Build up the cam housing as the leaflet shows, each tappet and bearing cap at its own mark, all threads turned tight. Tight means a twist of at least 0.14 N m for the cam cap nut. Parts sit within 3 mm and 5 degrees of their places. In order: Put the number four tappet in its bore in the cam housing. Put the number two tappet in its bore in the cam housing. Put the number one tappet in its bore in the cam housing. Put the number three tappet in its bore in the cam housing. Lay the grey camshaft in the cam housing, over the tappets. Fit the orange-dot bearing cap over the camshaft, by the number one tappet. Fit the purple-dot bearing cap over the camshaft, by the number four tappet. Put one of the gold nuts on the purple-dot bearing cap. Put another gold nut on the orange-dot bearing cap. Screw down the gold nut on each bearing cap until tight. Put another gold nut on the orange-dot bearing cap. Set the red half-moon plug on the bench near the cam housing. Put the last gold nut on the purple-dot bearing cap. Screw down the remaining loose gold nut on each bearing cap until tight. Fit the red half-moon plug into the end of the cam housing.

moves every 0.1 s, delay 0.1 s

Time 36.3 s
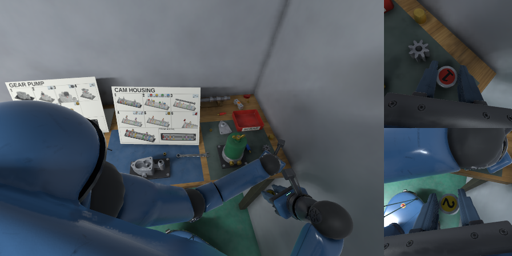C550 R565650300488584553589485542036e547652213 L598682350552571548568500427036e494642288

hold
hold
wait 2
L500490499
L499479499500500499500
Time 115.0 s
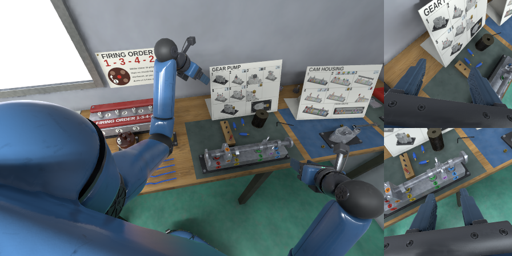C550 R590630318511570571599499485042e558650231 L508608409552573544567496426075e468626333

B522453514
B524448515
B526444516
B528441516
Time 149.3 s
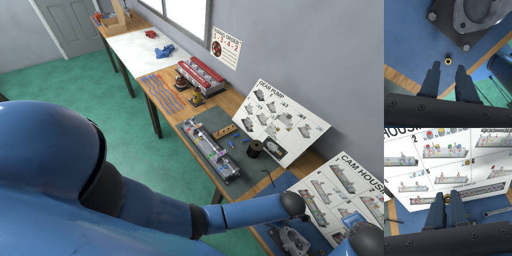C550 R628650272562574526539500408012e545652212 L575697286500600500452500412029e495643276

L500506500501509500500
L500508499500512500493
L500509500500515500500
L500510500500515500497
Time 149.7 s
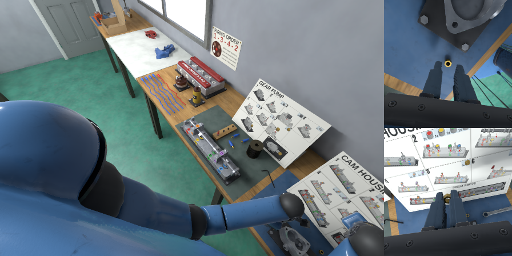C550 R628650272562574526539500408012e545652211 L575701286500600500437500422022e495643276

L500511500500512500500
L500512500500508501500
L500512500500504500500
L499512500500502500500
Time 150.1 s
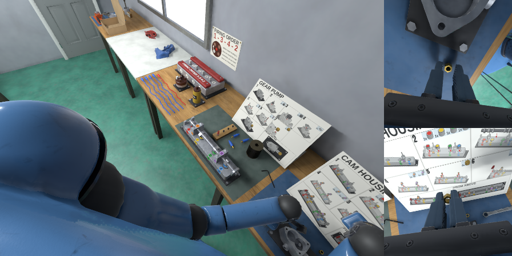C550 R628650272562574526539500408012e545652211 L575706286500600500428500431021e496643276

L499508500
L500502500500500500479
L500499500500499499500
hold
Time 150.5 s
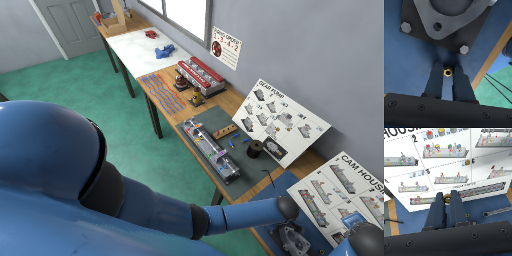C550 R628650272562574526539500408012e545652211 L575708286500600500427500431014e496643276

L500500500500499500500
hold
hold
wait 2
R495498507501498502500 L500495500
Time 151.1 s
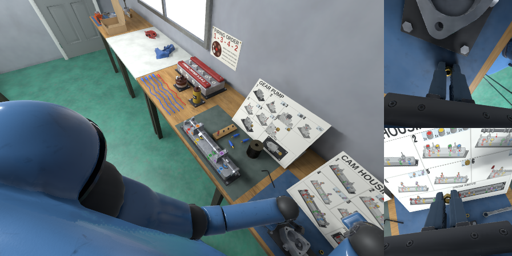C550 R628650272562574526539500408012e545652211 L575708286500600500428500431013e496643276

R488497515501496505500 L500490500
R481495523501494507500 L500484500
R476494530502492509500 L499481501500499500500
R476494531502491509500 L497479505498496499500
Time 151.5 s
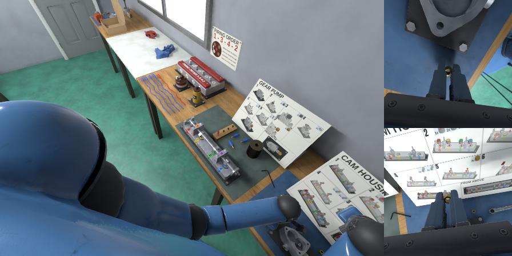C550 R622648280554578532545505411012e550652217 L575703286500600500428500431013e495643276

R477495529501492509500 L495479510496493498500
R478496526501492508500 L492478516494489497500
R479496525501492506500 L489478522494486496500
R479497524500492505500 L485478529495484496500
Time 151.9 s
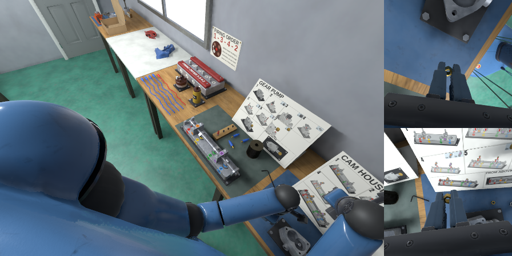C550 R612646293539583539555513417012e555651224 L572693292505600494438498421013e491645279

R479497524500492505500 L482479535496483496500
R478498524500492505500 L481481539497483497500
R477500525499492504500 L480482542499483498500
R476501526499491504500 L480482544500482499500
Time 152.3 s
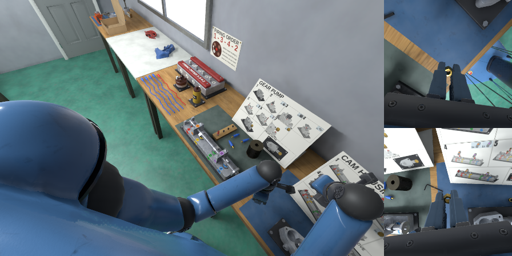C550 R603645304528586543563517424012e557650230 L565684308513599490460496408013e485646284

R474502527499491503500 L479482546501482499500
R473503527499490503500 L479482546502483499500
R472504527498490503500 L479483546503483499500
R471505527497490503500 L479485547503483499500
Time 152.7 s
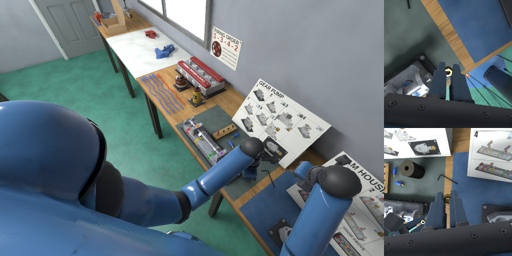C550 R591647316517588544573519434012e558648237 L555676328517598496486498401013e483646290

R471505527497490502500 L478486547503483500500
R470506527497491502500 L477487547503484501500
R470507527496491502500 L476489547503484501500
R469508527496490502500 L476490547503483501500
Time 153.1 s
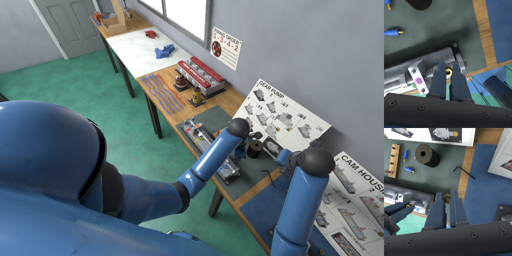C550 R578649329508591541581518444012e556646246 L546670350517598504512502401013e483644297

R469509526495491502500 L475490546503483502500
R469509526495491502500 L474491546503484503500
R469509526495491502500 L473492546502484503500
R468511526494491502500 L472493545501483503500
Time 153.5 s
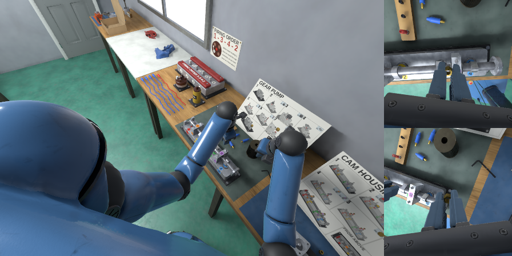C550 R565654341500594534588516455012e554642256 L534666371512599511537506407013e483640307

R468512526493491501500 L471495545500483504500
R468514526492491500500 L471497544499483504500
R468516525491491500500 L471500542499483504500
R471518522491491499500 L473505538497484503500
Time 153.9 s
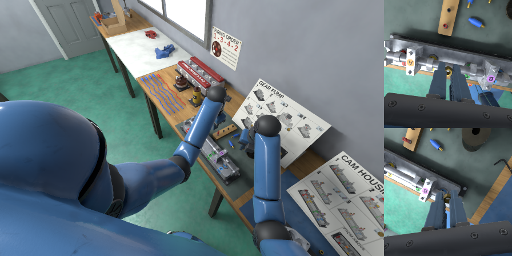C550 R551660353495597522593512466012e550634269 L522664391503599512560508420013e483633320

R476520518491491498500 L477509532496485502500
R482520513490492497500 L483511523495486501500
R488518508491493496500 L489513514494488500500
R494518504494494496500 L494515508495491499500
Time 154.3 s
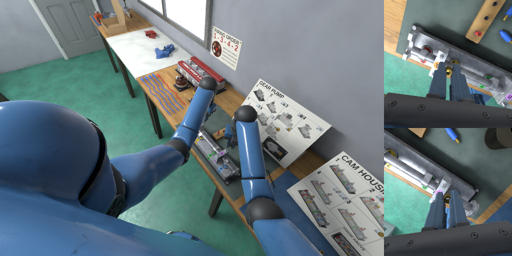C550 R541669360497600506597504477012e545624279 L513669404498600505576504435013e482625330

R497517501496496498500 L497516503497494499500
R499515500 L499515501498497499500
R500513499 L500512500
R500508499 L500507499
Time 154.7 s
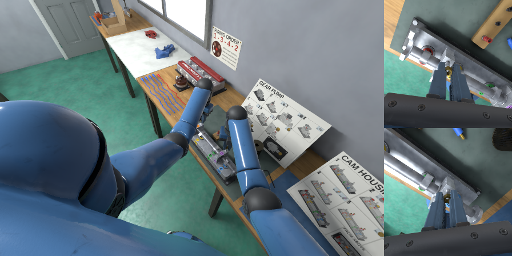C550 R540676361499600500598501482012e544622281 L511676406499600499581500441013e481623332

hold
R500500500500500499500
hold
hold
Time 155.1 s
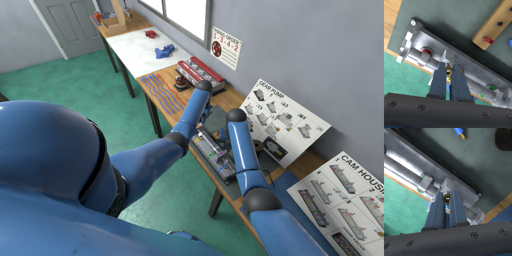C550 R540678361500600500598500482012e544622281 L511677405500600500581500441013e481624332

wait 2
R501499500
hold
R501500500
hold
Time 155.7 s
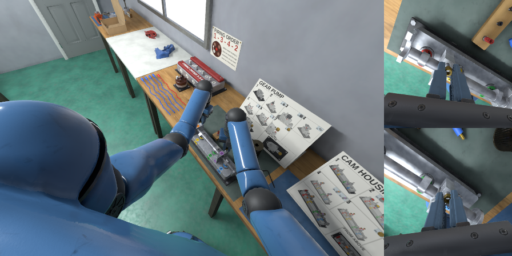C550 R540678361500600500598500482012e544622281 L511677405500600500581500441013e481624332

hold
hold
R499501499 L500502500501500500500
R498502499500500501500 L500504500
R499503499 L500504500
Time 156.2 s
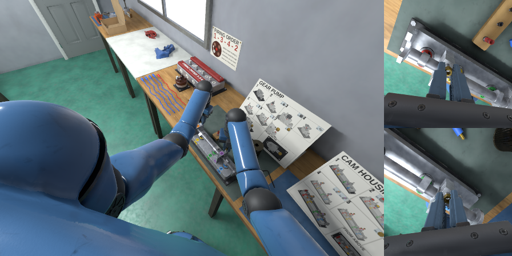C550 R540678361500600500598500482012e544622281 L511678406500600501581501441013e481624331

R500504499 L500504500
R500505499 L500504500
R500504500 L500504500
R500502500
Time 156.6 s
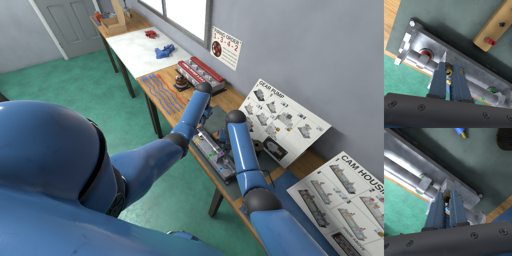C550 R540680361499600500598501482012e544623281 L511680406500600500581501441013e481624331

hold
hold
R500501500500525500500 L500501500500525500500
R500501500500550500500 L500501500500550500500
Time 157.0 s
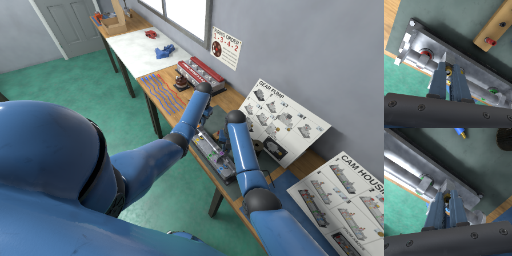C550 R540680361500600501594501467012e544623281 L511680406500600501571501429013e481624332

R500501500500557500500 L500501500500557500500
R500501500500558500500 L500501500500558500500
R500501500500558500500 L500501500500559500500
R500501500500558500500 L500501500500559500500
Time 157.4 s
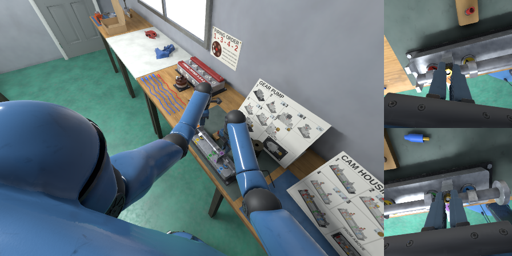C550 R539680361500600501534501406012e544623281 L511680406500600501490501400013e481624331

R500501499500558500500 L500501500500558500500
R500501499500558500500 L501501500500558500500
R500501499499558500500 L501501500500559500500
R500501499499558500500 L501501500500559500500
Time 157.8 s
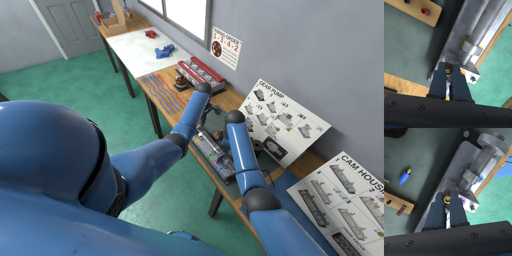C550 R540680362501600501448501415012e544622281 L511680406500600500417501445013e481624331

R500501499500558500500 L501501500500559500500
R500501499500558500500 L501501500500559500500
R500501499499558501500 L501501500500558500500
R500501498499558501500 L501501500500559500500
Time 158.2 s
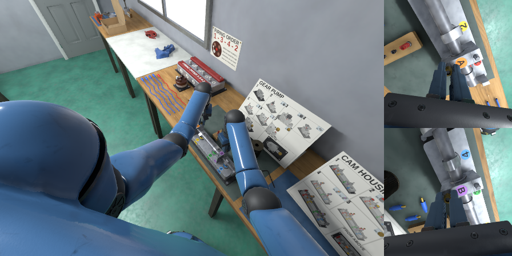C550 R540680362501600500401501487012e544622282 L511680406500600500405500530013e481624332

R500501498500558500500 L501501500500559500500
R500501498500558500500 L501501500500559500500
R500501498499558501500 L501501500500559500500
R499501498499558501500 L501501500500558500500
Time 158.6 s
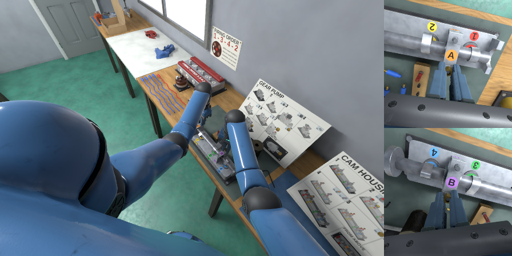C550 R540680362500600500428500569012e544622282 L511680406500600500464500593013e481624332

R499501499500558500500 L501501500500558500500
R499501499500558500500 L501501500500559500500
R499501499500558501500 L501501500500559500500
R499501499500558501500 L501501500499559500500
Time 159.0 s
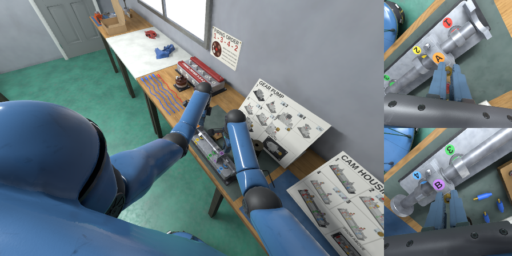C550 R540680362500600500508500600012e544622282 L511680406499600500549500587013e481624332

R499501499500558500500 L501501499499559500500
R499501499500558500500 L501501499500559500500
R499501499500558501500 L501501499500559500500
R499501499500554501510 L501501499500555500510
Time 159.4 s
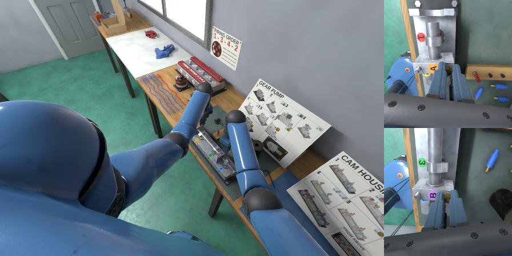C550 R540680361500600500583500556012e544622281 L511680406499600500599501515013e481624332

R499501500500534500507 L501501499500534500507
R500501500500508500500 L501501500500509500500
R500501500500478501500 L501501500500479500500
R500500500500455500500 L500500500500454500500
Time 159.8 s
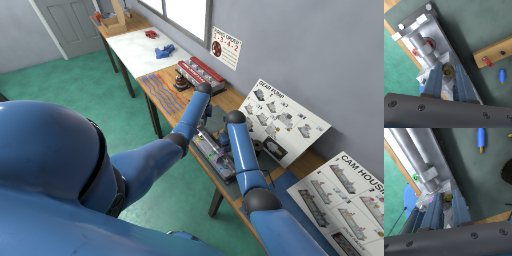C550 R540681361499600500590501543019e544622281 L512681406499600500600501500020e481624332

R500499500500445500500 L500500499500445500500
R500499500500443500500 L499499499500443500500
R500499500500443500500 L499499500500443500500
R500500500500443500500 L500499500500443500500
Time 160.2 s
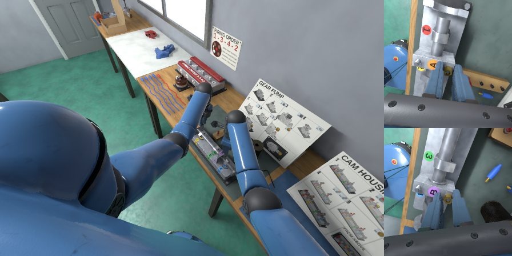C550 R540681361500600500526500597019e544622282 L511681406499600500565501576020e481624332

R500500500500443500500 L501500500500443500500
R500500501500443500500 L500500500500444500500
R499499500500443500500 L500500500500444500500
R499499500500444500500 L500500499500443500500
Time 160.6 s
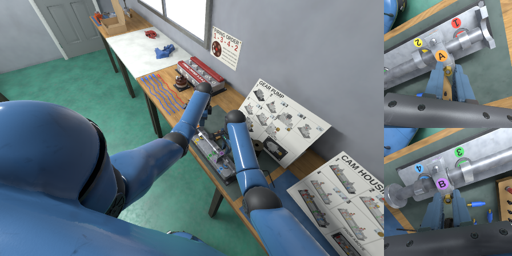C550 R540681361500600499443500582019e544622282 L511681406500600499484501599020e481623332

R500500500500444500500 L500499499500443500500
R500500500500443500500 L500499500500443500500
R500500499500443500500 L500500500500443500500
R500500499500443500500 L500500500500443500500
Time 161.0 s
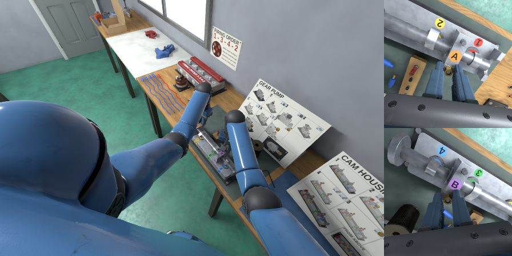C550 R540681361500600500400500509019e544622282 L512681406500600499414501551020e481624332

R500500500500443500500 L500500500500443500500
R499500500500443500500 L500499500500443500500
R499499499500444500500 L500499499500444500500
R500499499500444500500 L500500499500444500500
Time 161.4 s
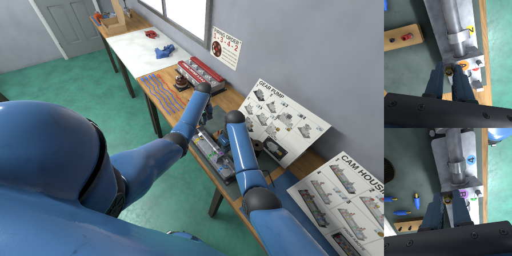C550 R539681361500600500429500430019e544622281 L512681406500600500406500467020e481624332

R500500499500443500500 L500500500500443500500
R500500500500443500500 L500500500500443500500
R500500500500443500500 L500499500501443500500
R500500499500443500500 L500500500501443500500
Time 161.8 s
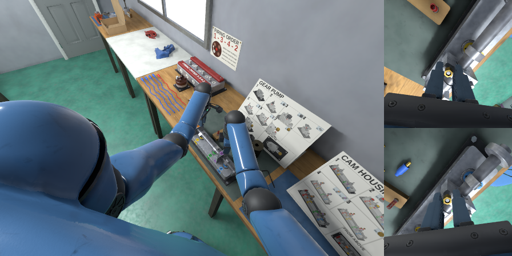C550 R539681361500600500509500400019e544622281 L512681406500600501465501406020e481624331

R500500499500443500500 L500500500500444500500
R500500500501447500481 L499499499500447500481
R500500500501467500500 L499499499500467500500
R500500499500488500500 L500500500500488500500
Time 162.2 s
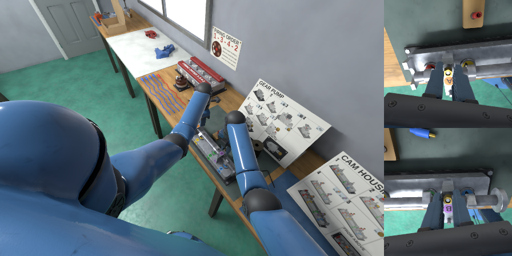C550 R539681361500600501572501431019e544623281 L511681406500600501535501406020e481624331

hold
hold
hold
hold
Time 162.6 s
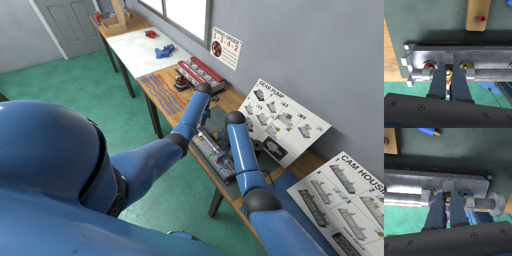C550 R539681361500600501573501432012e544623281 L511681406500600501537501407013e481624331

hold
R500500500500525500500 L500500500500524500500
R500500500500549500500 L500500500500549500500
R500500500500556500500 L500500500500556500500
R501500500500556500500 L500500500500556500500
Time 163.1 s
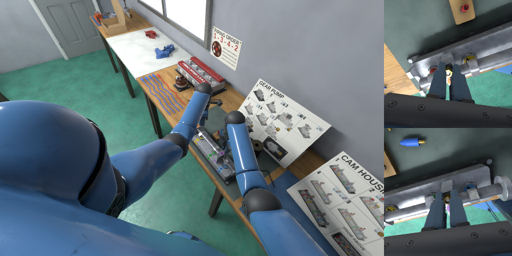C550 R539681361500600501524501403012e544623281 L512681406500600501480501402013e481624331

R501500499500557500500 L500500500500557500500
R501500499500557500500 L500500500500557500500
R500500499499557500500 L500500501500557500500
R500500499499557500500 L500500501500557500500
